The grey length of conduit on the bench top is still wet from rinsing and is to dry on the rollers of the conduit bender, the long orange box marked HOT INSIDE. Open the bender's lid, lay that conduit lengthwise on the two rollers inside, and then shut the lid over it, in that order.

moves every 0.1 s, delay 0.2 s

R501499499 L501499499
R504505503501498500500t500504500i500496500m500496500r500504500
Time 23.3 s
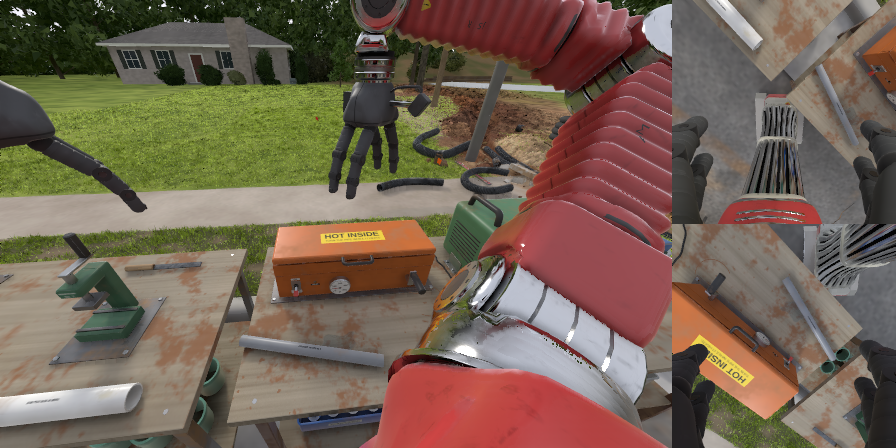C534 R514539350500600500436500423126t518426647i518574647m482574647r482426647e591499330 L416536306500600500564500577126t518574647i518426647m482426647r482574647e401493227

R508514509504496499500t500507500i500493500m500493500r500507500e507512502
R512524514506494498500t500510500i500490500m500490500r500510500e510510497
R516530517507492498500t500510500i500490500m500490500r500510500e513514496
R517535518509490497500t500508500i500490500m500490500r500510500
R517540519510489497500t500506500i500490500m500490500r500510500
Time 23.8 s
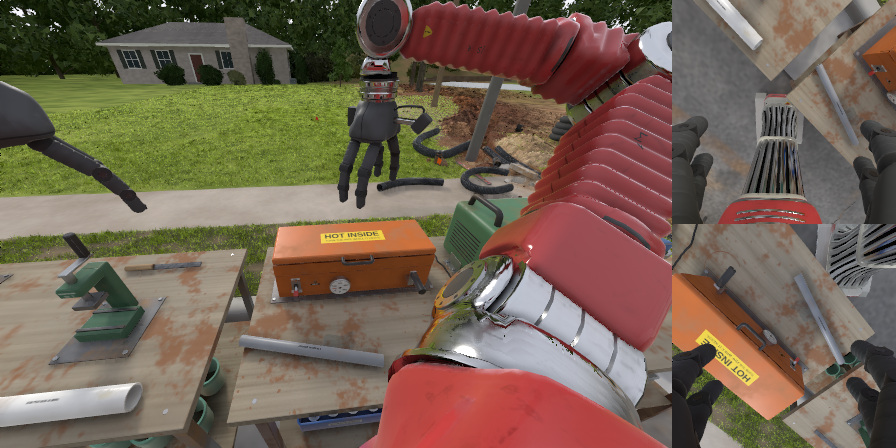C534 R518548355502600507443507418110t518437647i518563647m482563647r482437647e595504329 L416536306500600500564500577126t518574647i518426647m482426647r482574647e401493227

R515543520511489497500t500505500i500489500m500489500r500511500
R513545519511488497500t500506500i500489500m500489500r500511500 L500499500
R510545516511488496500t500507500i500489500m500489500r500511500
R507545514511488496500t500508500i500489500m500489500r500511500
R504546512512487496500t500508500i500489500m500489500r500511500
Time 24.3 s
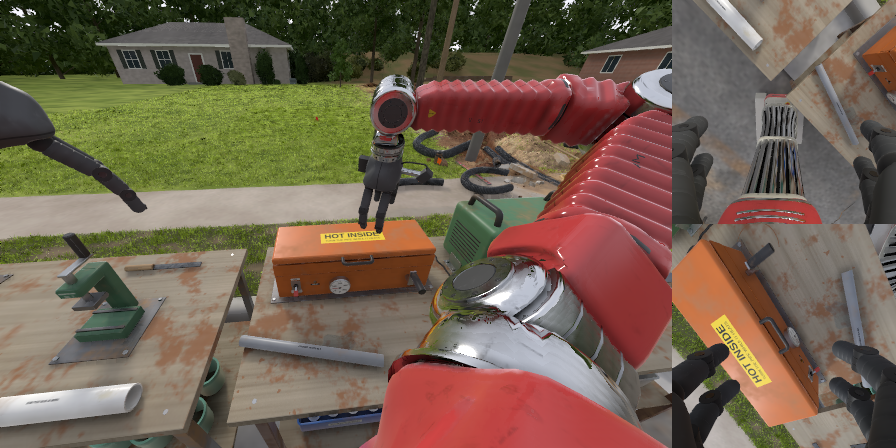C534 R525572366504596527462526411083t518447647i518547647m482547647r482453647e602513327 L416536306500600500564500577126t518574647i518426647m482426647r482574647e401493227

R500547510512487497500t500508500i500489500m500489500r500511500
R496547507512487497500t500508500i500489500m500489500r500511500
R493547505512488497500t500508500i500489500m500489500r500511500
R491546504511488497500t500509500i500494500m500494500r500506500
R490544503511488497500t500510500i500495500m500495500r500505500
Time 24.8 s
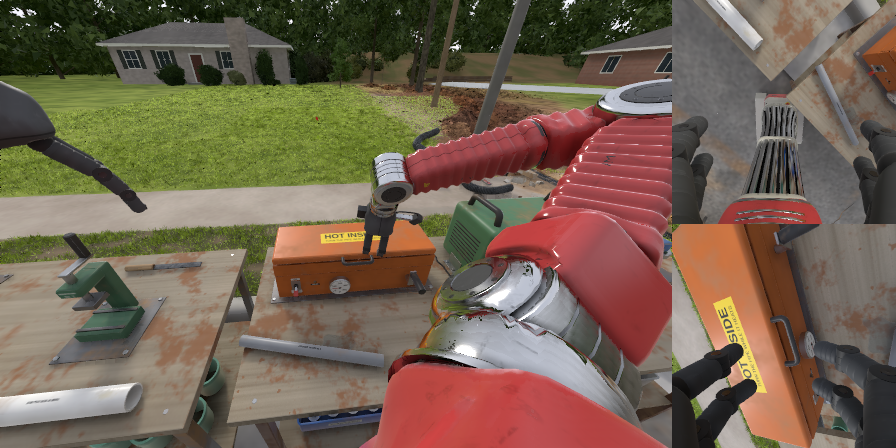C534 R524597372501588547486547413054t518460647i518531647m482531647r482469647e599516331 L416536306500600500564500577126t518574647i518426647m482426647r482574647e401493227

R492539505510490497500t500511500
R493535507508491498500t500504499i500492498m500492498r500508498
R495530510506493498500t500512497i500481494m500481494r500519494
R497527512505495499500t500503500i500501500m500501500r500499500
R498521513503497499500
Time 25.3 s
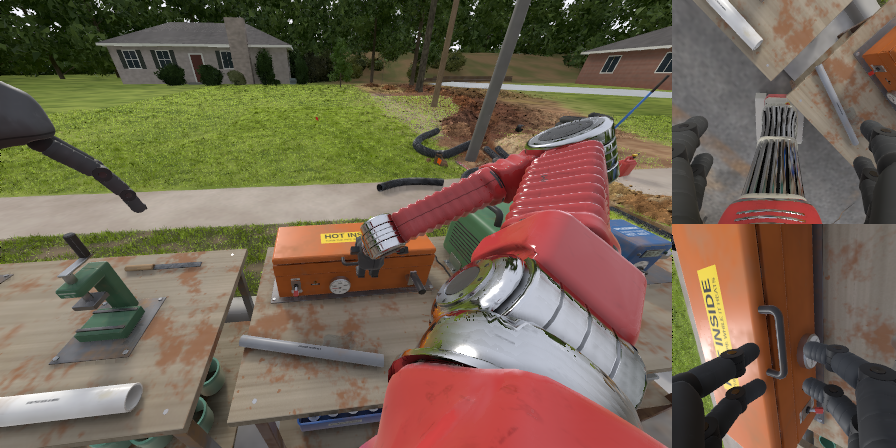C534 R520618376496580560504560420030t518474646i518519645m482519645r482481645e594530341 L416536306500600500564500577126t518574647i518426647m482426647r482574647e401493227

R499517512502498500500
R499510508
R500503503
hold
R501499500
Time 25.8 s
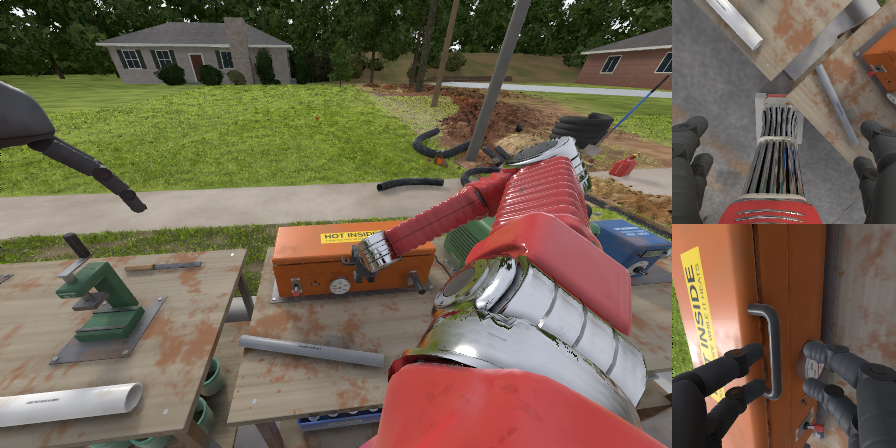C534 R519627381494578563507563423034t518475647i518525647m482525647r482475647e592536344 L416536306500600500564500577126t518574647i518426647m482426647r482574647e401493227

hold
R499501503
R498504507
R498507510
R499508509
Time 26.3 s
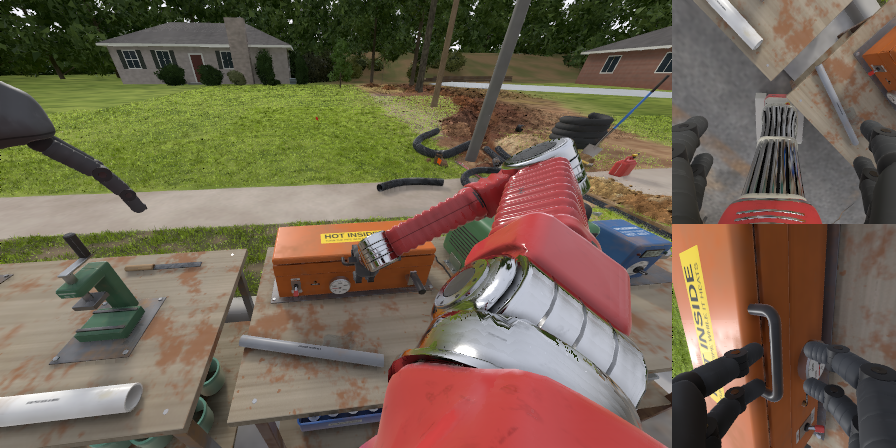C534 R518628383494578563507563423034t518475647i518525647m482525647r482475647e591537344 L416536306500600500564500577126t518574647i518426647m482426647r482574647e401493227

R499507507
R500505504
R500503503
hold
hold
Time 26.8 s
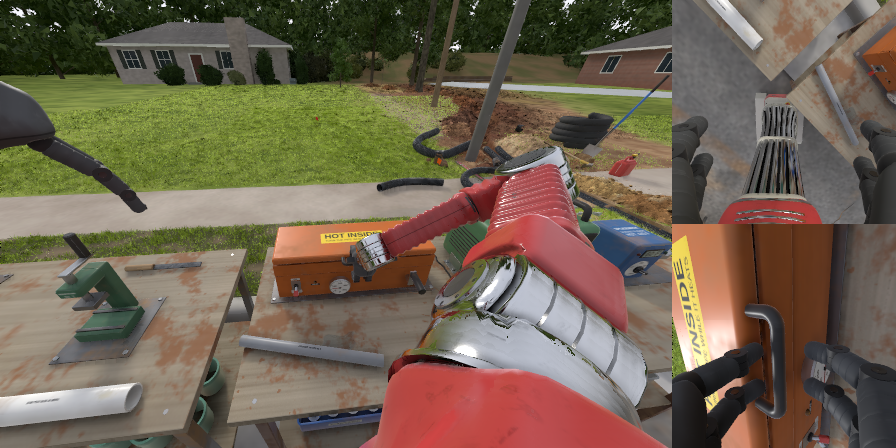C534 R518631386494578563507563423034t518475647i518525647m482525647r482475647e590540345 L416536306500600500564500577126t518574647i518426647m482426647r482574647e401493227

hold
hold
R501498499
hold
R501498499
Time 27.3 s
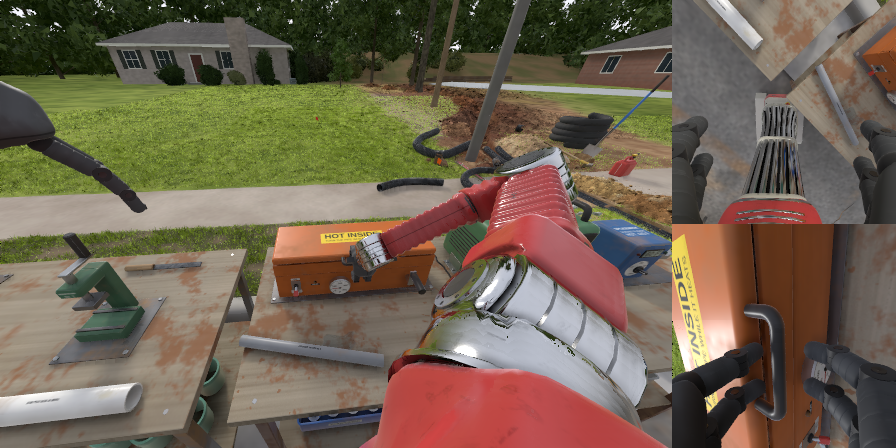C534 R518631386494578563507563423034t518475647i518525647m482525647r482475647e590540345 L416536306500600500564500577126t518574647i518426647m482426647r482574647e401493227

R501498499
hold
hold
R500499501t500503500i500498500m500498500r500502500
R500500502t500505500i500495500m500495500r500505500
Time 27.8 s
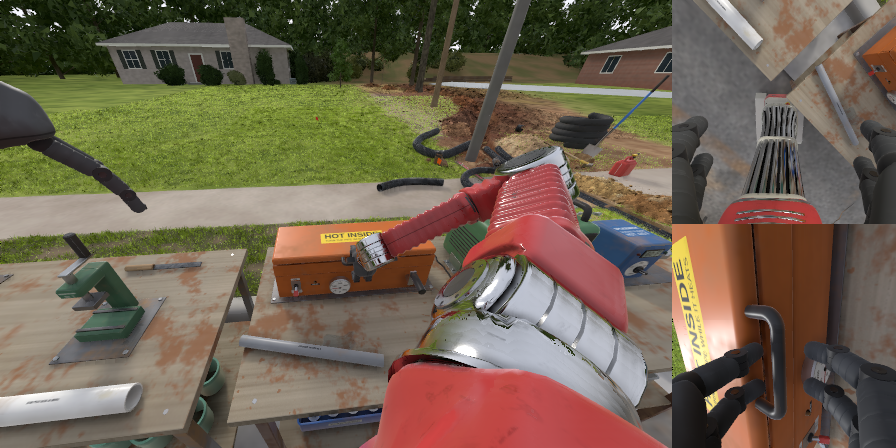C534 R518631386494578563507563423034t518475647i518525647m482525647r482475647e590540345 L416536306500600500564500577126t518574647i518426647m482426647r482574647e401493227

R500500503t500506500i500495500m500495500r500505500
R500500502t500506500i500495500m500495500r500505500
R500500502t500505500i500495500m500495500r500505500
R500500502t500505500i500495500m500495500r500505500
R500500502t500505500i500495500m500495500r500505500
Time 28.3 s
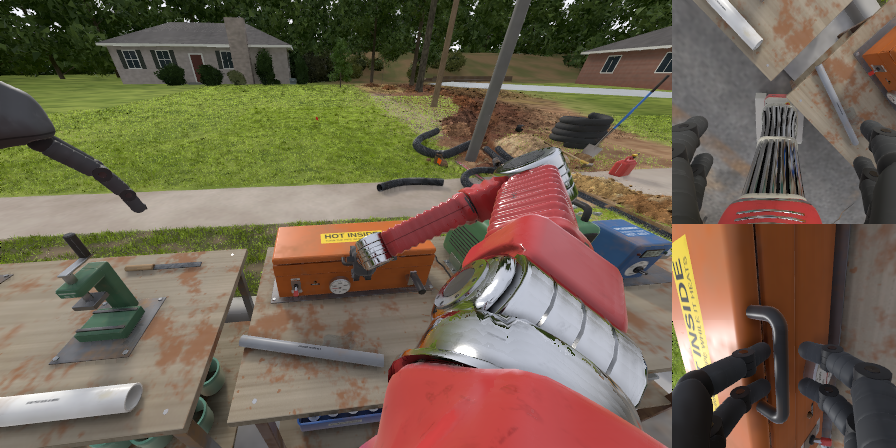C534 R518632388494578563507563423020t518483647i518519647m482519647r482481647e590540345 L416536306500600500564500577126t518574647i518426647m482426647r482574647e401493227

R500499502t500505500i500495500m500495500r500505500
R500491502t500505500i500495500m500495500r500505500
R500482502499500500500t500505500i500495500m500495500r500505500
R500473504t500505500i500495500m500495500r500505500
R500466507499500499500t500505500i500499499m500499499r500505500
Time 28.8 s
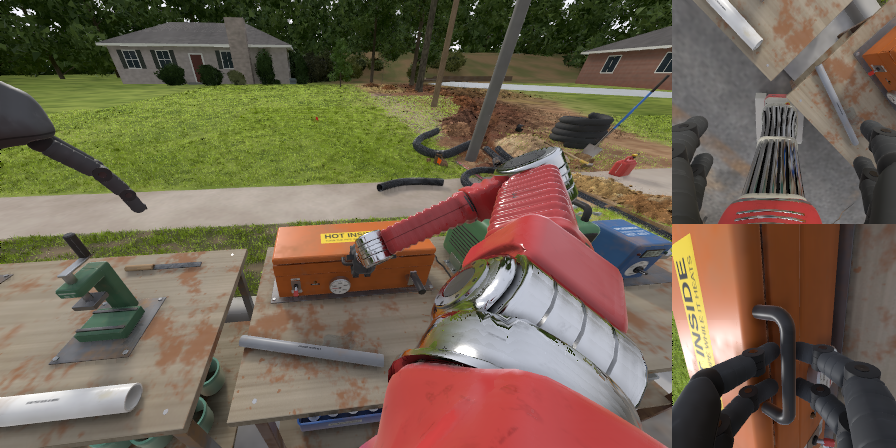C534 R518629389494578562507562422007t518491647i518514647m482514647r482488647e591539345 L416536306500600500564500577126t518574647i518426647m482426647r482574647e401493227

R500460510498500499500r500505500
R499455515498500500500t500501499i500496498m500496498r500502499
R499454520498500500500t500506496i500485494m500485494r500510495
R498454524498500500500t500515491i500472487m500473487r500521487
R497457528498500500500t500522486i500464478m500465478r500530479
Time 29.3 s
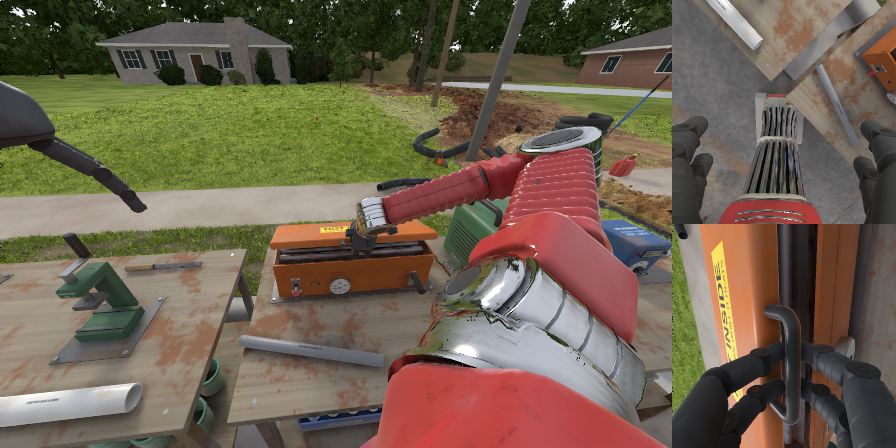C534 R517609396495580560507560420000t518497646i518511646m482510646r482495645e594529341 L416536306500600500564500577126t518574647i518426647m482426647r482574647e401493227

R497459531498500500500t500523485m500466478r500529479
R497462532498500500500t500521486i500469478
R497464536498500500500r500529480
R497468539498500499500i500469479
R497471542498501499500
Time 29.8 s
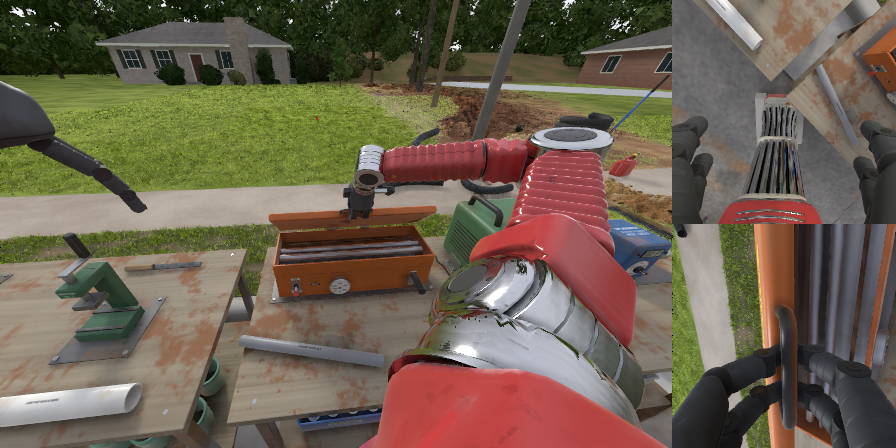C534 R516589413494583556508556417000t518499644i518505644m482507645r482498643e592532343 L416536306500600500564500577126t518574647i518426647m482426647r482574647e401493227

R496474545
R496479546499501500500
R497484546499500499500
R497489544499500499500e456522519
R497493542499501499500t500520487
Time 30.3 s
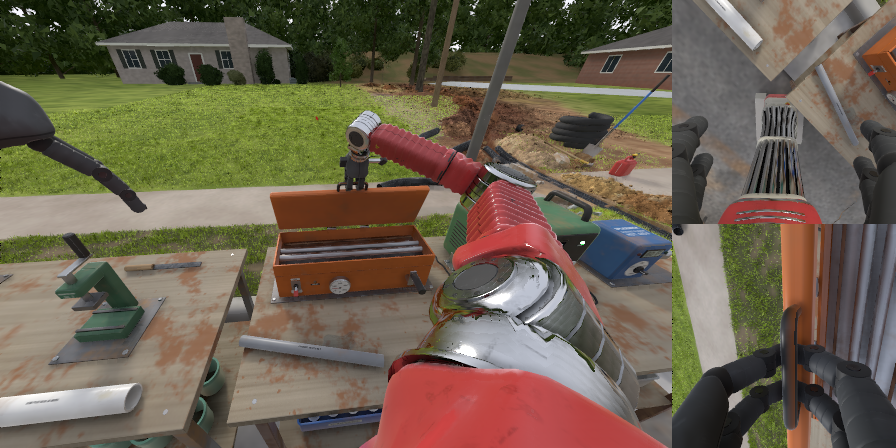C534 R514578437494586552508552415000t518499644i518505645m482507645r482498643e575552354 L416536306500600500564500577126t518574647i518426647m482426647r482574647e401493226

R497497539i500468478
R497500534500501499500
R498501530
R499503525500500499500
R499504521 L501498499
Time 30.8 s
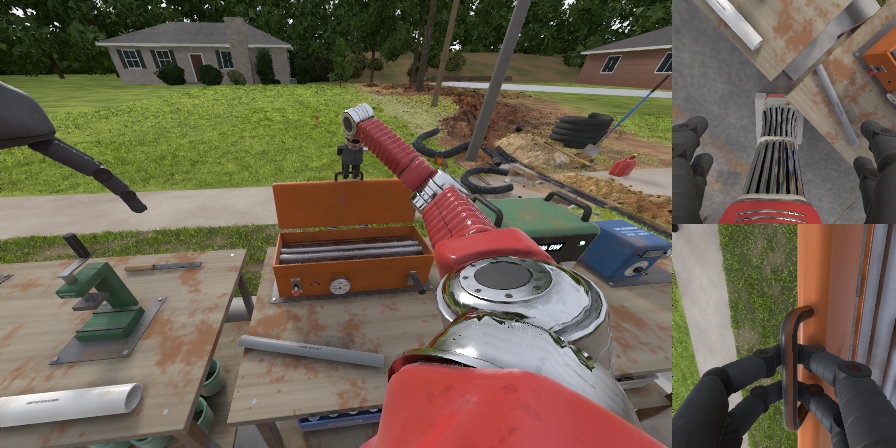C534 R512578457494587549507549413000t518499644i518506645m482507645r482498643e554555361 L416536306500600500564500577126t518574647i518426647m482426647r482574647e401493227

R499503516500501499500
R499502512
R500501506
hold
hold
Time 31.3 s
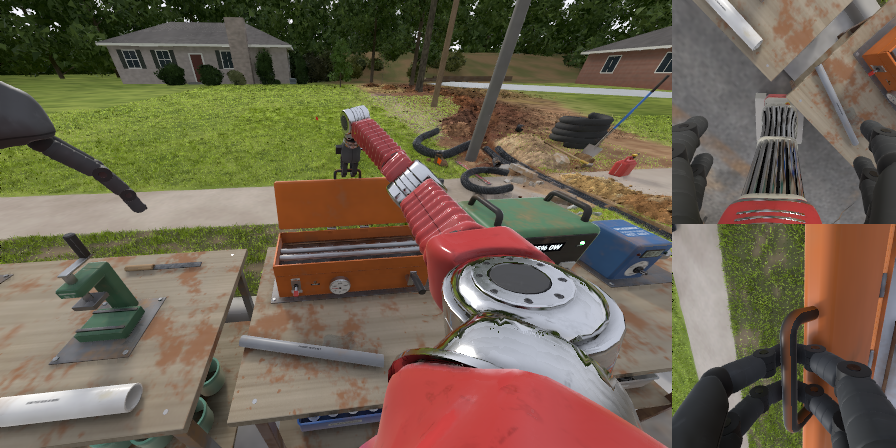C534 R511580465495588548508548413000t518499644i518506645m482507645r482498643e543552363 L416536306500600500564500577126t518574647i518426647m482426647r482574647e401493227

hold
R501498499t500520487i500468478m500467478r500528481
R501497499t500508494i500480488m500480488r500515490
R501495498t500483502i500507499m500507499r500488501
R501493498t500472503i500528501m500527502r500468503
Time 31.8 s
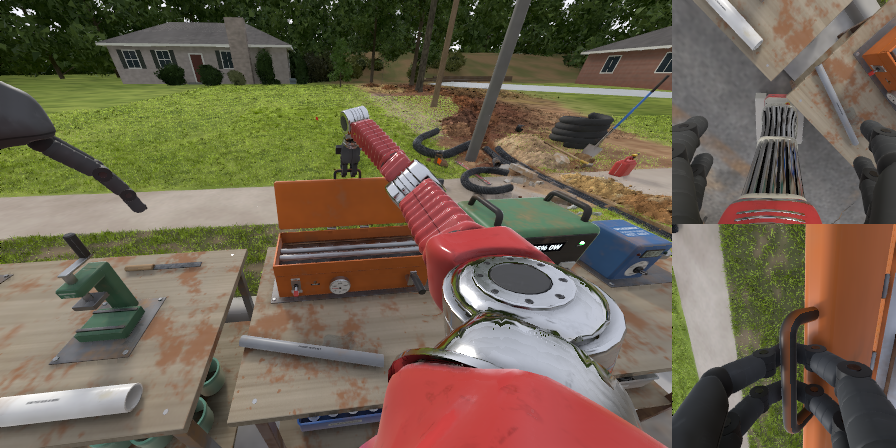C534 R511580465495587548508549413000t518499644i518507645m482507645r482497644e543552363 L416536306500600500564500577126t518574647i518426647m482426647r482574647e401493227

R501491497t500468503i500530502m500530502r500468503
R501490496i500525501r500476502
R501487493i500511500
R502482490
R501477484
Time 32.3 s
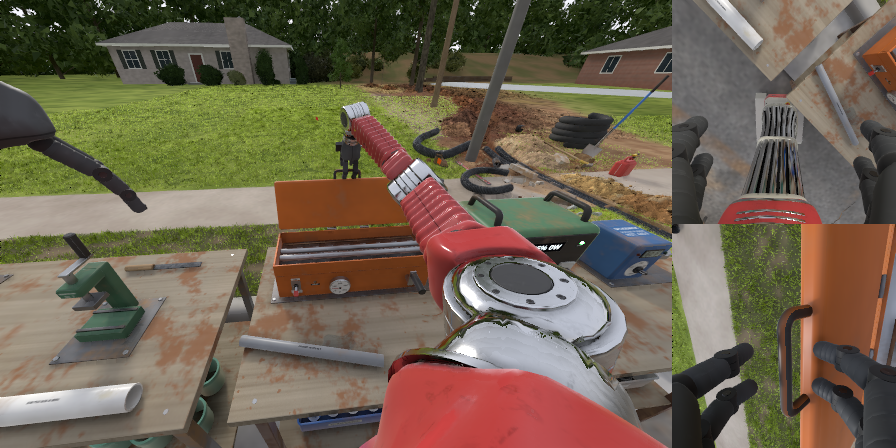C534 R511576463495587549508549413056t518464647i518536647m482536647r482465647e545551363 L416536306500600500564500577126t518574647i518426647m482426647r482574647e401493227

R500475476499500500500
R497485466498501500500
R493498457496501500500
R490512454495502500500
R489521454495502500500
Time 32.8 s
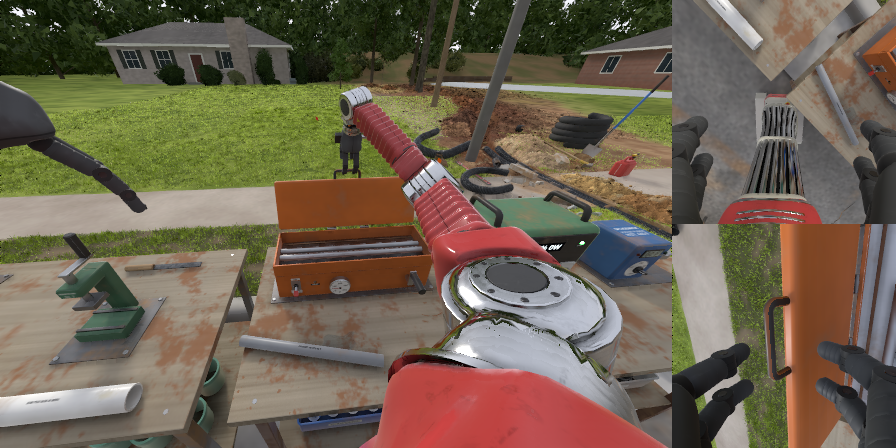C534 R510568451496588547507548412058t518463647i518537647m482537647r482463647e552551362 L416536306500600500564500577126t518574647i518426647m482426647r482574647e401493227

R488526454495502500500
R488526454495502501500
R488525454494502501500
R488526454494502500500
R488526455494502500500
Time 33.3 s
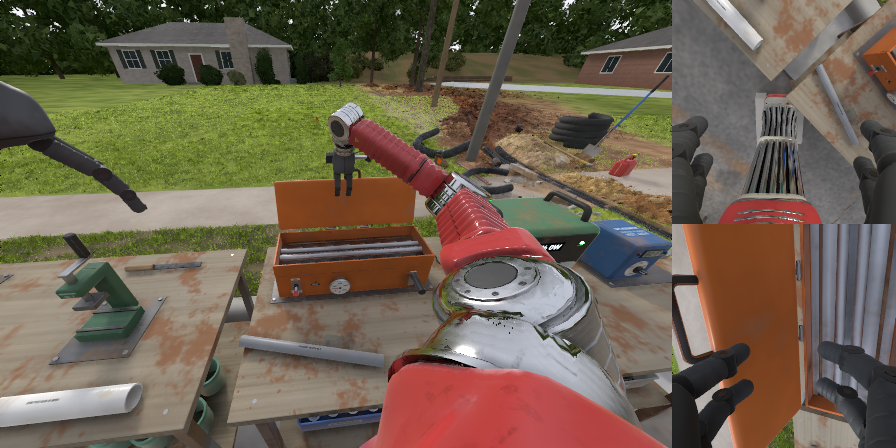C534 R503581425498592540503540408058t518463647i518537647m482537647r482463647e567557357 L416536306500600500564500577126t518574647i518426647m482426647r482574647e401493227

R488526454494502500500
R488524455495502501500
R488525454495502501500
R488525454495502500500
R488525455495502500500
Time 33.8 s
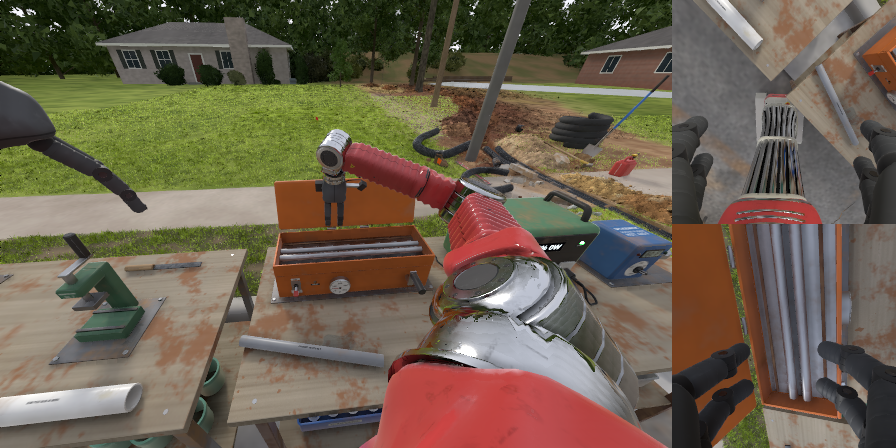C534 R496595401499595532499532405058t518463647i518537647m482537647r482463647e573558355 L416536306500600500564500577126t518574647i518426647m482426647r482574647e401493227

R488525456495501500500
R489525456495501501500
R489525456495502501500
R488524456495502500500
R488525455494502500500
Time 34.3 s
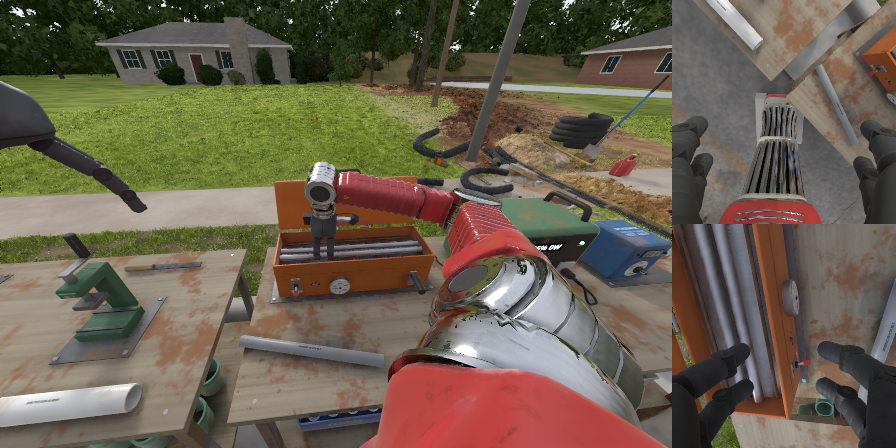C534 R490609377499597524496524403058t518463647i518537647m482537647r482463647e571564354 L416536306500600500564500577126t518574647i518426647m482426647r482574647e401493227

R488526455494502500500e487527496
R488527456495502500500
R489529457495502500500
R490530462495503500500
R491532466494503500500
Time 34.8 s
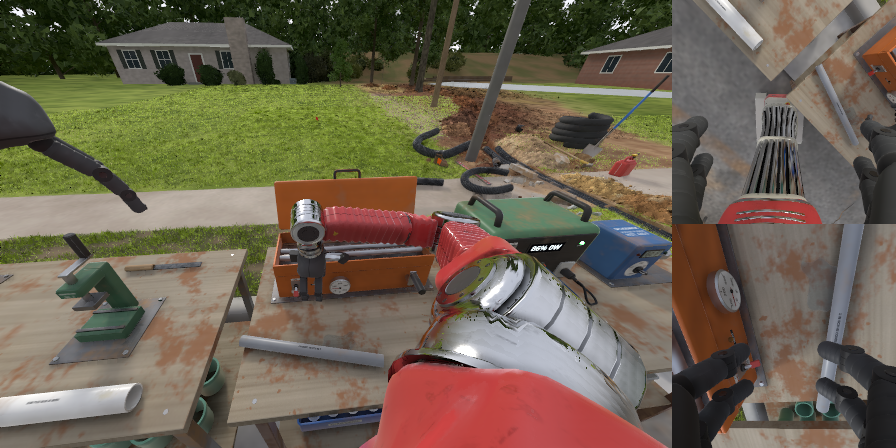C534 R483624353500599515492515401058t518463647i518537647m482537647r482463647e564578352 L416536306500600500564500577126t518574647i518426647m482426647r482574647e401493227

R493532473494502501500
R495532479494502501500
R497530485495502500500
R498527490496502500500
R499524495496502500500
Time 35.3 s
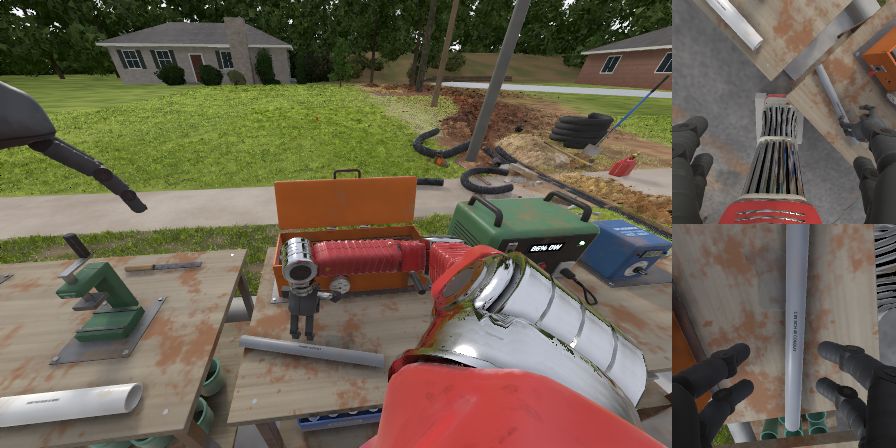C534 R480641340500600505488505401058t518463647i518537647m482537647r482463647e561587348 L416536306500600500564500577126t518574647i518426647m482426647r482574647e401493227

R501519498497501500500
R501510500498501501500
hold
hold
hold
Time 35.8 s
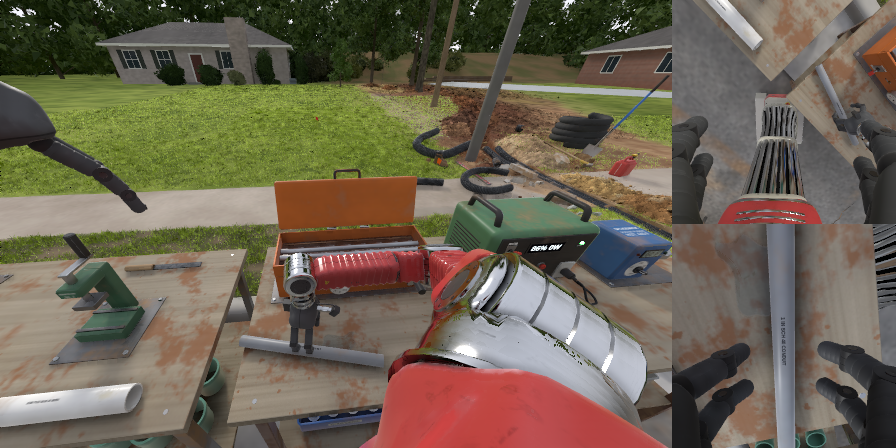C534 R479651338500600500485500401058t518463647i518537647m482537647r482463647e561592345 L416536306500600500564500577126t518574647i518426647m482426647r482574647e401493227

R500508499t500504500i500497500m500497500r500503500
R500517499t500505500i500495500m500495500r500505500
R501523499t500505500r500505500
R501525500t500502500i500499500m500499500r500501500
R501525499t500508498i500490498m500490498r500510498
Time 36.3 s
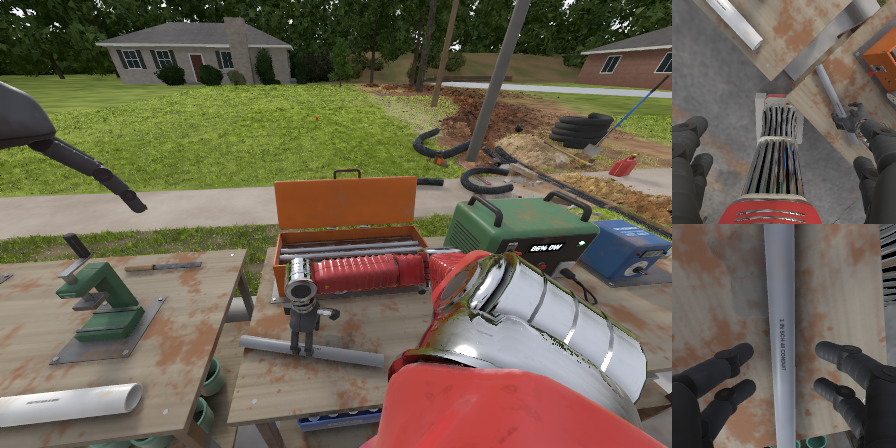C534 R479657338500600500485500401050t518468647i518533647m482533647r482467647e561594344 L416536306500600500564500577126t518574647i518426647m482426647r482574647e401493227

R500521499t500501500i500499500m500499500r500501500
R500518500i500499500m500499500r500501500
R501516500i500502501m500502501
R501513499t500499500
R500510499r500499500
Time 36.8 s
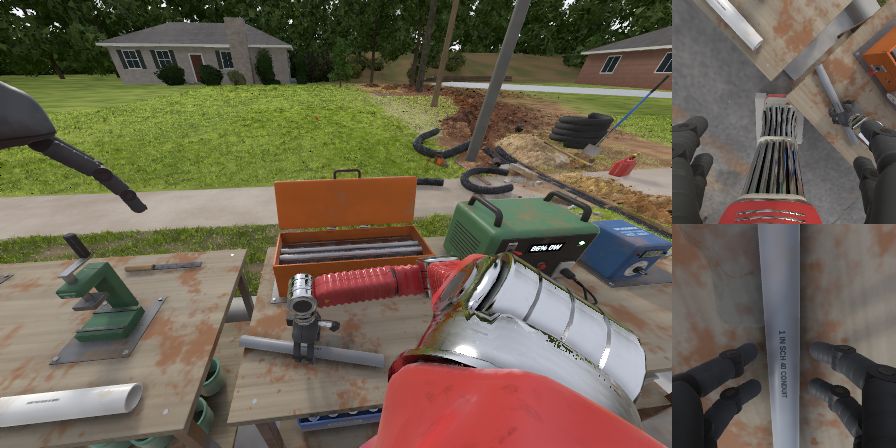C534 R479669338500600500485500401044t518470647i518530646m482530646r482470646e561598341 L416536306500600500564500577126t518574647i518426647m482426647r482574647e401493227

hold
R501500500
hold
hold
Rt500502500i500498500m500498500r500501500
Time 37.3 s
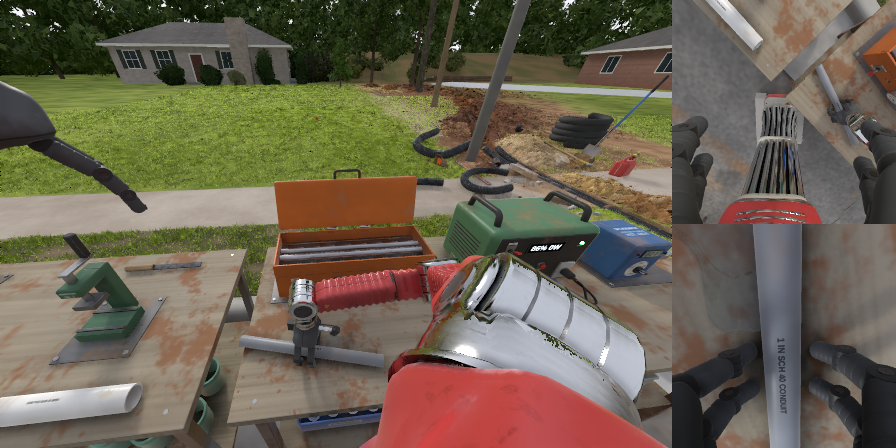C534 R479672338500600500485500401045t518470647i518531647m482531647r482470646e560599340 L416536306500600500564500577126t518574647i518426647m482426647r482574647e401493227

Rt500505500i500495500m500495500r500504500
Rt500505500i500495500m500495500
Rt500505500i500495500m500495500r500504500
Rt500505500i500495500m500495500r500504500
Rt500505500i500495500m500495500r500504500
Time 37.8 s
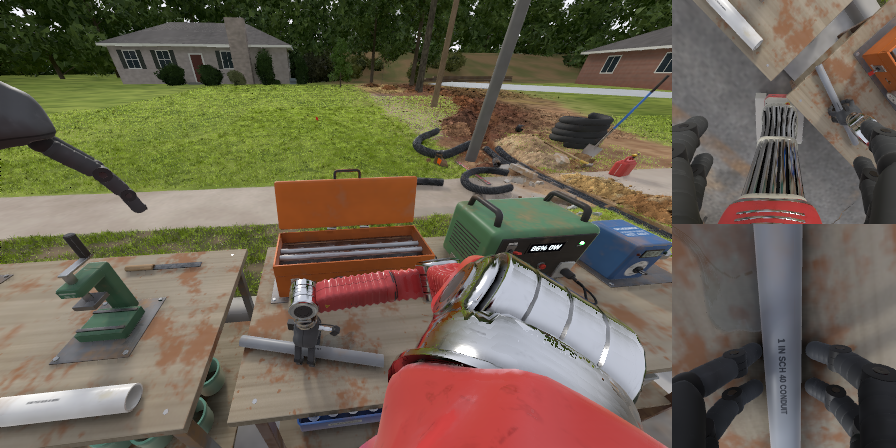C534 R479672338500600500485500401036t518474647i518526647m482526647r482473646e560599340 L416536306500600500564500577126t518574647i518426647m482426647r482574647e401493227

Rt500501500i500495500m500495500r500504501
Ri500499500m500499500r500504501
Rr500501500
Rt500513496i500485495m500485495r500514495
Rt500522491i500471487m500470487r500528487
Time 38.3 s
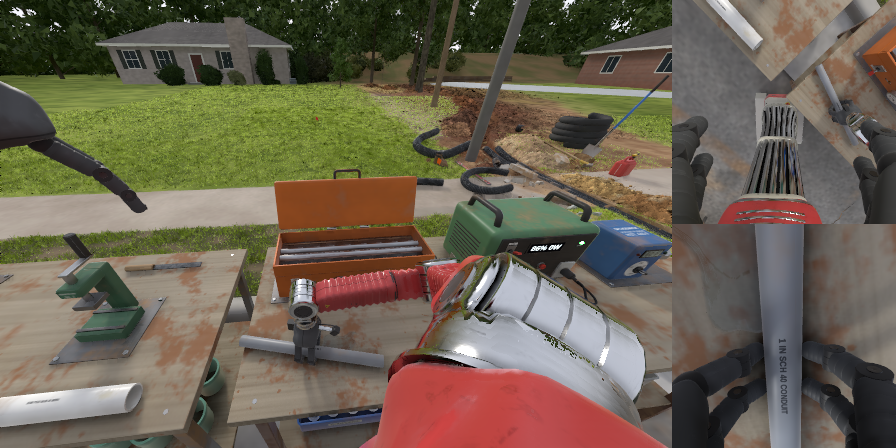C534 R479672338500600500485500401030t518477647i518523647m482523647r482477647e560599340 L416536306500600500564500577126t518574647i518426647m482426647r482574647e401493227

Rt500529486i500461479m500461479r500537480
R500497500t500528487i500462480m500462480r500536481
R500488500500499500500
R500478501r500535482
R500467502500499500500
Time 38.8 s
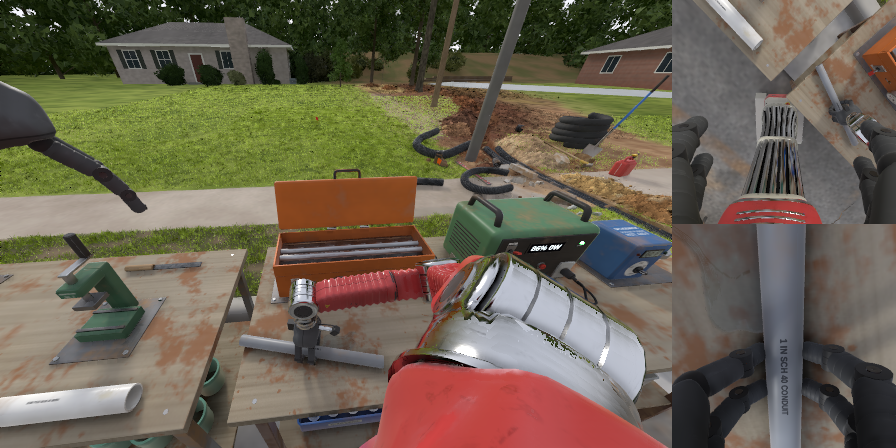C534 R479671338500600500486500401025t518480646i518521646m482521646r482479646e561598340 L416536306500600500564500577126t518574647i518426647m482426647r482574647e401493227

R500461503500498500500
R502453506500498500500
R504449509500498500500
R507450515500497500500
R510453522500496500500
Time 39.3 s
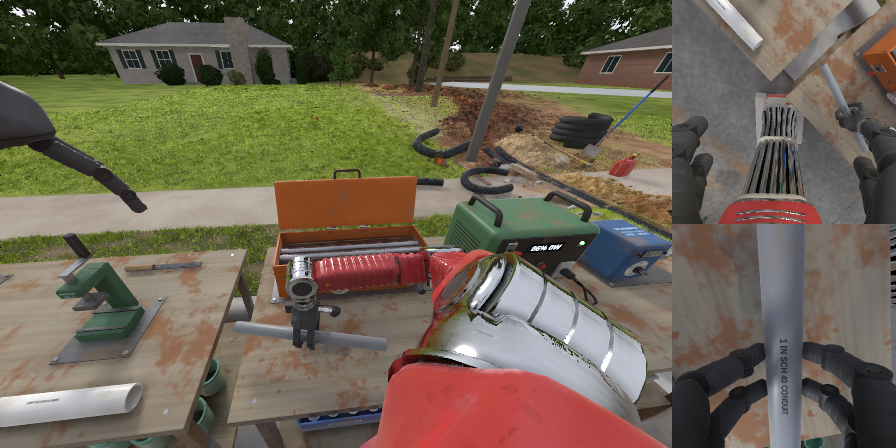C534 R480649341500600500489500401025t518480646i518521646m482521646r482479646e562590346 L416536306500600500564500577126t518574647i518426647m482426647r482574647e401493227

R515457530500496500500
R518464534500497499500
R521470540500497500500
R523476543500496500500
R524482544500496500500
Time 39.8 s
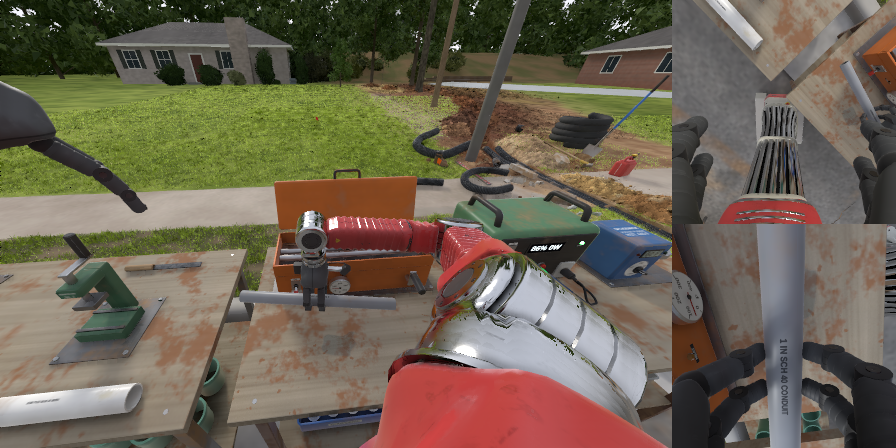C534 R487630355500600500495500400025t518480646i518521646m482521646r482479646e568578350 L416536306500600500564500577126t518574647i518426647m482426647r482574647e401493227

R525485546500497500500
R525488546500497500500
R524487545501497500500
R525487546501497499500
R525487546501497500500
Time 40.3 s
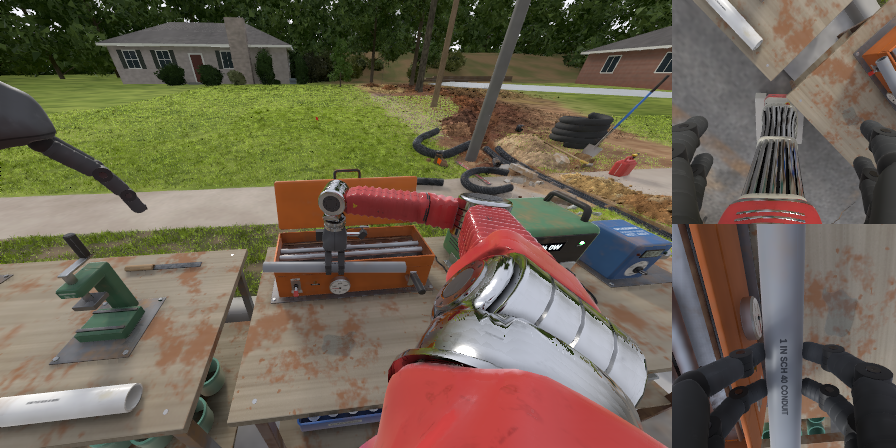C534 R501622382500600500502500400025t518480646i518521646m482521646r482479646e577562351 L416536306500600500564500577126t518574647i518426647m482426647r482574647e401493227

R523490545501497500500
R521493543501497500500
R518498541500497500500
R513503536
R509508531501499499500
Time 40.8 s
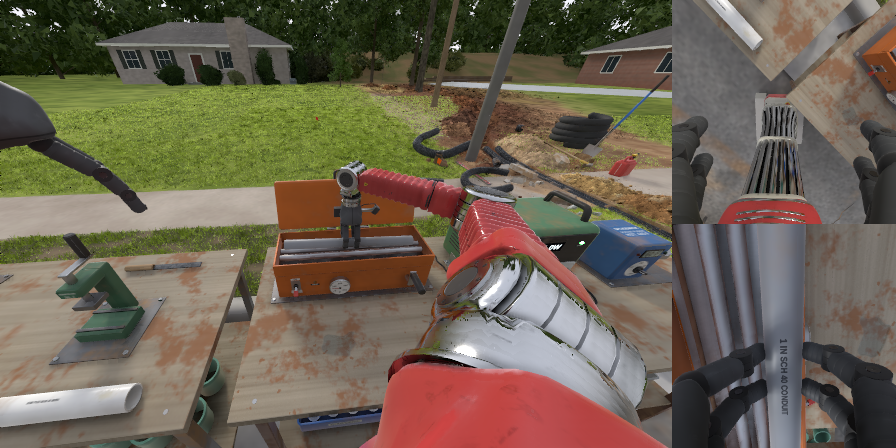C534 R513618406499600499507499400025t518480646i518521646m482521646r482479646e576561352 L416536306500600500564500577126t518574647i518426647m482426647r482574647e401493227

R505511526501499499500
R502513521
R500512515
R500507508
R500500502
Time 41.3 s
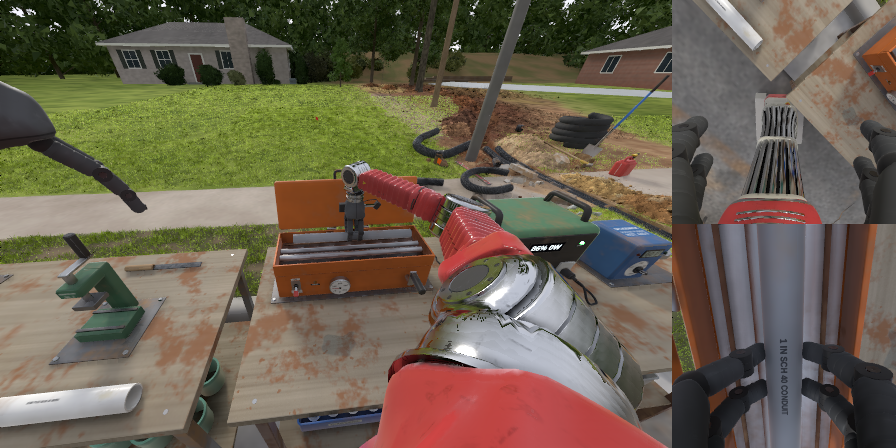C534 R515625419500600499509499400025t518480646i518521646m482520646r482479646e567567355 L416536306500600500564500577126t518574647i518426647m482426647r482574647e401493227

hold
hold
R501506499
R500514499
R500517499
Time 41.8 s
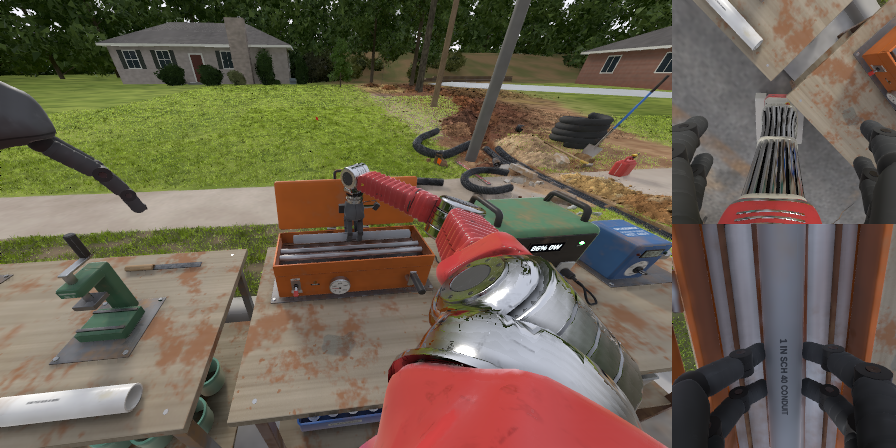C534 R515627420500600500509500400025t518480646i518521646m482520646r482479646e566568355 L416536306500600500564500577126t518574647i518426647m482426647r482574647e401493227

R500514500
R501512500
R501511499
R501509499
R500506499
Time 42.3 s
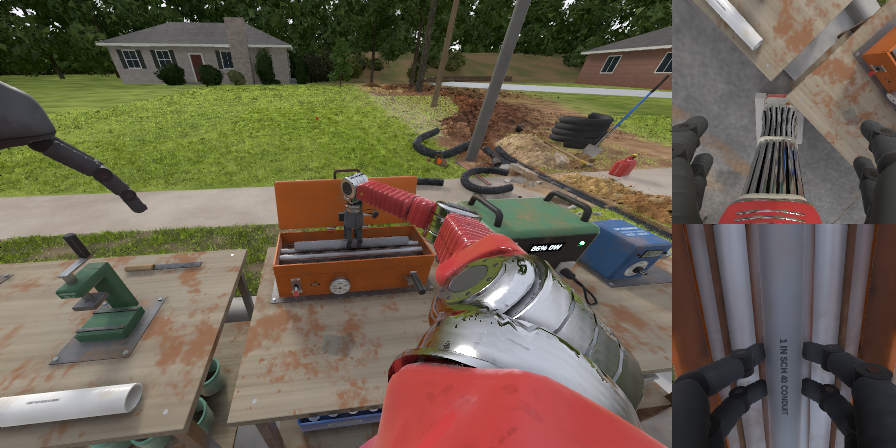C534 R515635420500600500509500400025t518480646i518521646m482520646r482479646e565571354 L416536306500600500564500577126t518574647i518426647m482426647r482574647e401493227

hold
R501499499
hold
hold
Rt500520492i500471487m500471487r500528488
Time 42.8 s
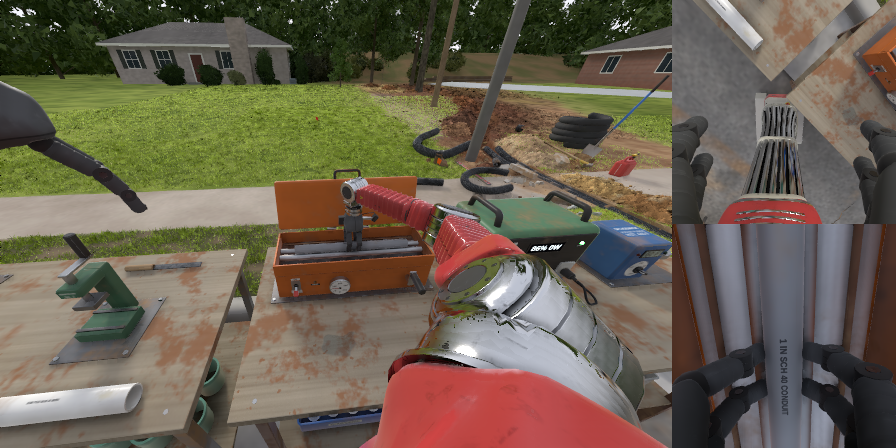C534 R515637420500600500509500400025t518480646i518521646m482521646r482479646e564572354 L416536306500600500564500577126t518574647i518426647m482426647r482574647e401493227

Rt500507498i500489497m500489497r500510497
Rt500499500i500500501m500500501r500500501
Ri500501500m500501500r500499500
hold
R500500500t500500499i500500499m500500499r500500499
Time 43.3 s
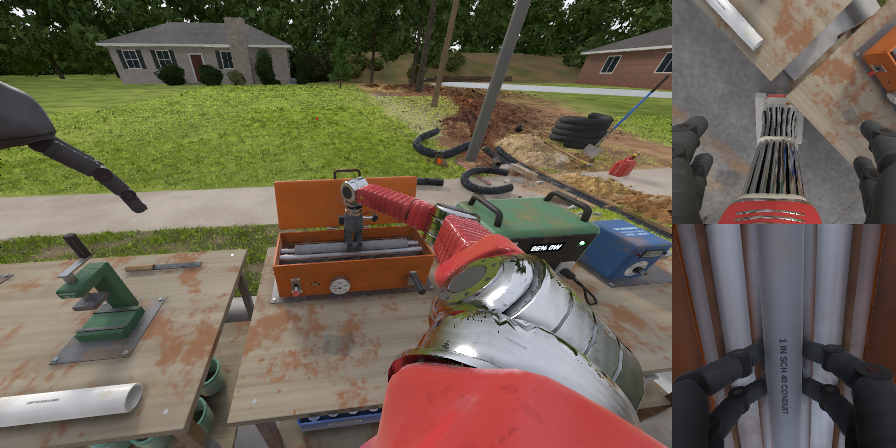C534 R515637420500600500509500400029t518477647i518523647m482523647r482477647e565572354 L416536306500600500564500577126t518574647i518426647m482426647r482574647e401493227

Rt500498499i500502499m500502499r500498499
Rt500496500i500503500m500503500r500496500
Ri500503500m500503500r500497500
hold
R501497499
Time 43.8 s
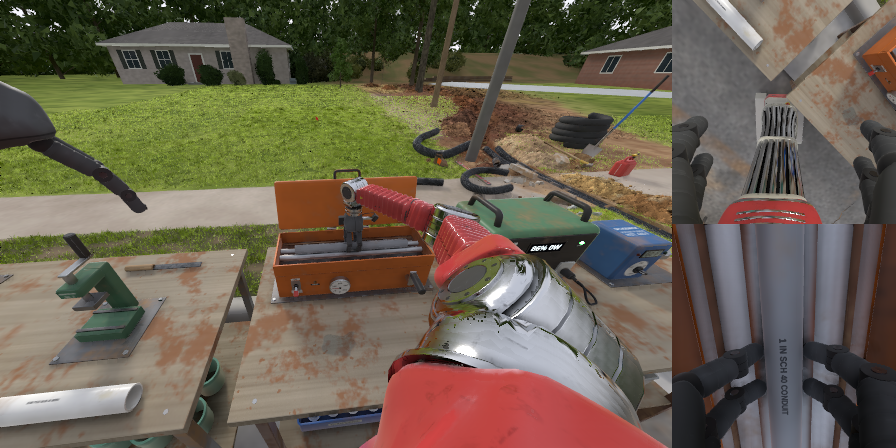C534 R515638420500600500509500400036t518474646i518525646m482526646r482474646e564572354 L416536306500600500564500577126t518574647i518426647m482426647r482574647e401493227

R501488499r500499501
R501478500
R500468500
R500461499
R500454501501500500500
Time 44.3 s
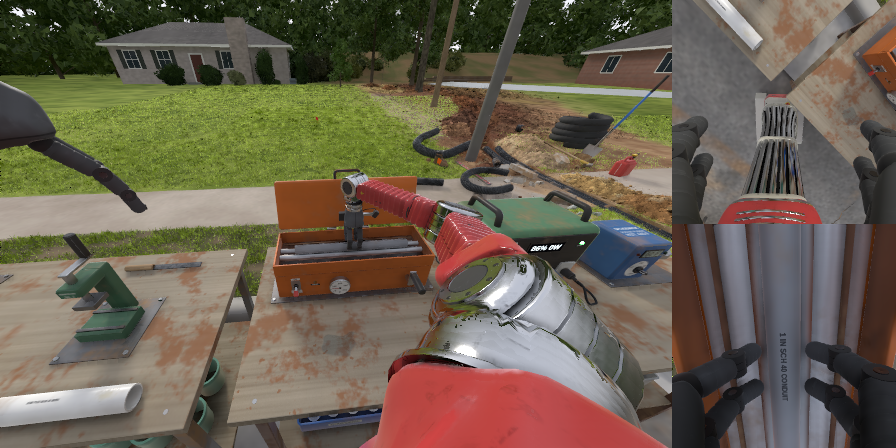C534 R515630420500600500509500400037t518473646i518527646m482527646r482473647e565569355 L416536306500600500564500577126t518574647i518426647m482426647r482574647e401493227

R500449503502500501500
R500446507505500501500
R500447511507500501500
R499447515509500501500
R499449517511500501500
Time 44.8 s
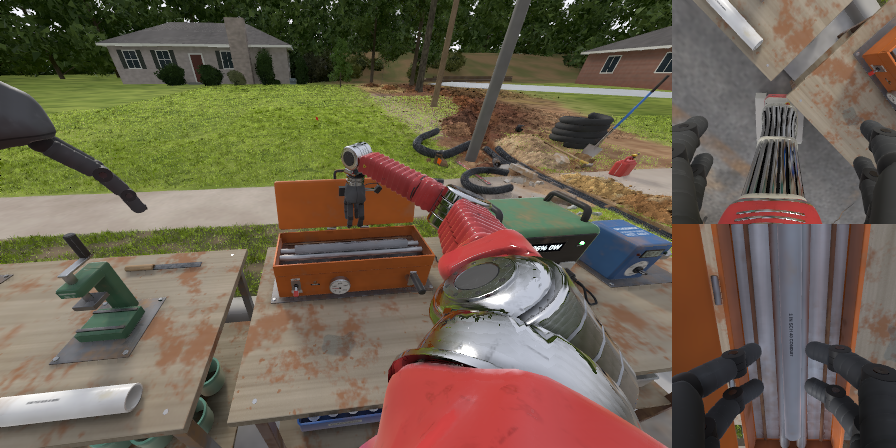C534 R515603423499600507509507401037t518473646i518527646m482527646r482473647e567561357 L416536306500600500564500577126t518574647i518426647m482426647r482574647e401493227

R498451520513500501500
R498452523515500501500
R498454524515500501500
R498453527516500501500
R497461530515500501500
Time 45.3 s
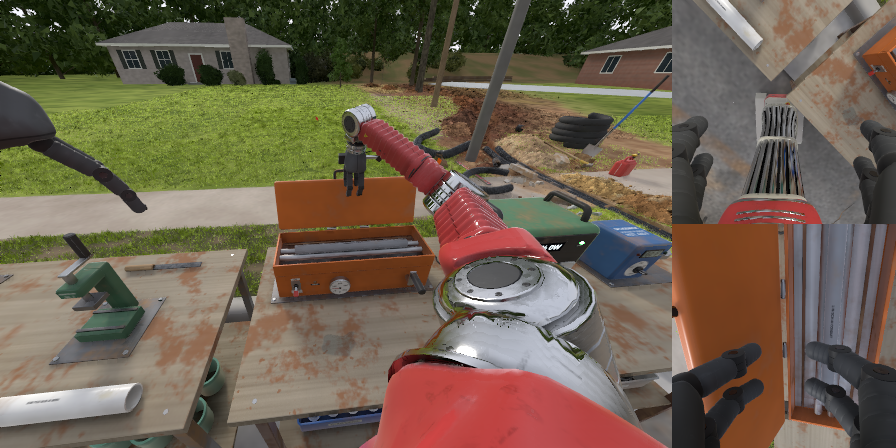C534 R514580434497596528508528404037t518473646i518527646m482527646r482473647e564556358 L416536306500600500564500577126t518574647i518426647m482426647r482574647e401493227

R497470535513500501500
R497488538509500501500
R497505537
R497515532
R498518526501500500500
